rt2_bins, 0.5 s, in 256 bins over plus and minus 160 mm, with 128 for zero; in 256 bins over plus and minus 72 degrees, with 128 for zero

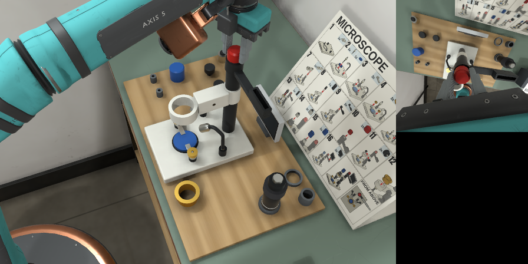R 645 293 302, 0 0 -100, 63 -78 0, 33. Camera 488 -284 864, 8 57 -82, 99 -14 -1

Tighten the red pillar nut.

0 128 128 128 128 128 203 144
